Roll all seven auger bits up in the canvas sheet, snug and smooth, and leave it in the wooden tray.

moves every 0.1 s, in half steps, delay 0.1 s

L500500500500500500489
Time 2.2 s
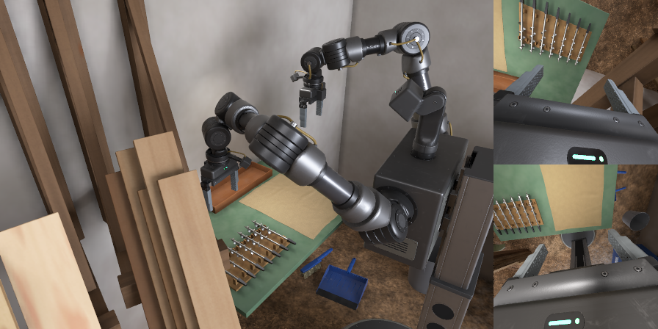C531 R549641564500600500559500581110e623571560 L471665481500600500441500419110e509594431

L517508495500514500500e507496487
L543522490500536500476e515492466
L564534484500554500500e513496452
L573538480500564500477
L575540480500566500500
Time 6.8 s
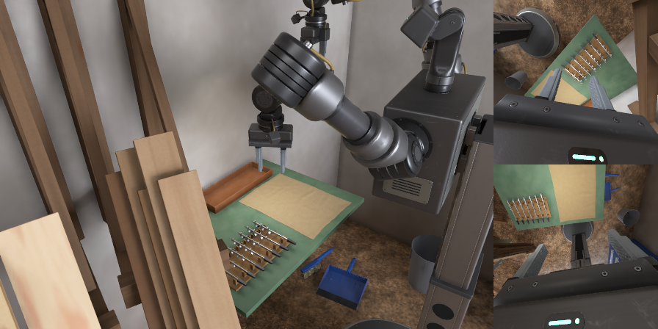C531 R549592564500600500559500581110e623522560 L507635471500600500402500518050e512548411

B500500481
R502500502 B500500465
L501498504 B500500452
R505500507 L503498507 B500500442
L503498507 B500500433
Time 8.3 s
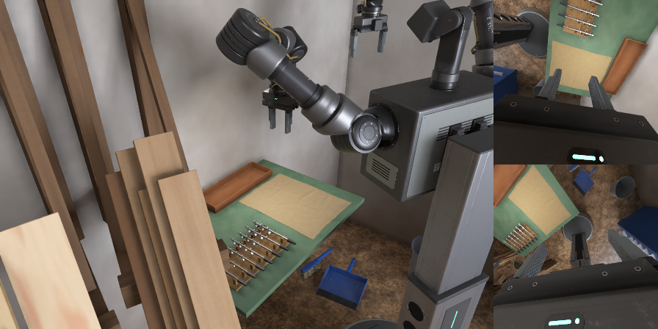C531 R602592594500600500592500540110e663522552 L519635535500600500425500566050e492548480

R494498497 B521500501
B537500501
B547500501
B551500501
B545500501
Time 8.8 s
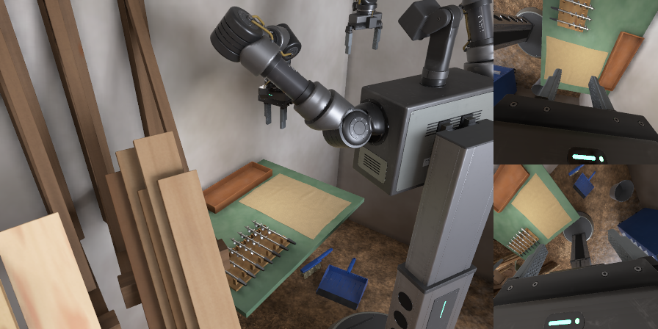C531 R595591608500600500592500539110e656522569 L512635549500600500425500566050e484548498

B534500500
B516500501
B503500506
B498500518
L508494481 B499500534
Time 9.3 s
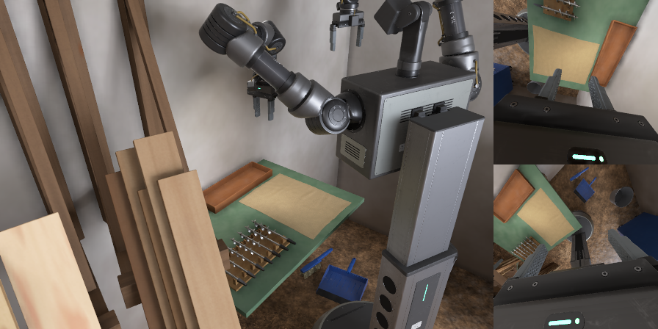C531 R589592620500600499591500540110e651522578 L507636561500600499424501565050e481548503

R498500498 B500500549
R487508514 B500500560
L488506512 B501500567
L496502499500498500500 B501500571
B500500574
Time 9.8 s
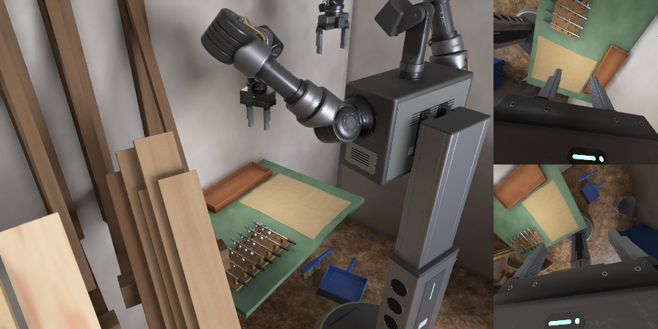C531 R567592612500600499581500558110e634522584 L498636537500600500412501548050e485548473

R509494487 B499500571
B499500565
B500500556
B500500543
B501500529
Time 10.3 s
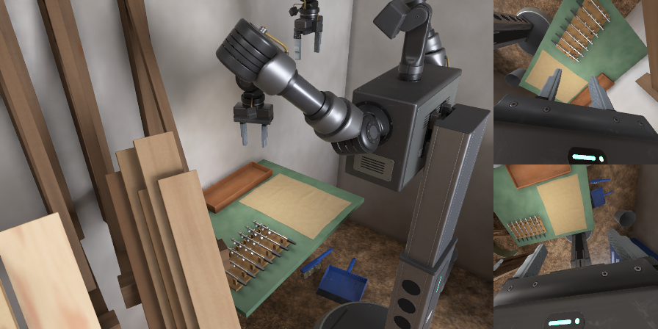C531 R545591595500600500565500576110e617522585 L496635506500600500403500526050e496548444

L501498504 B500500514
R506498501 L504498503500502500500
hold
hold
hold
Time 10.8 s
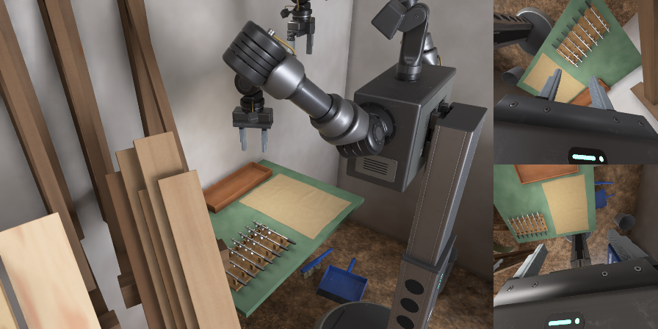C531 R542591593500600500562500578110e615522585 L496635502500600500403500523050e498548441

hold
hold
hold
hold
L502498500
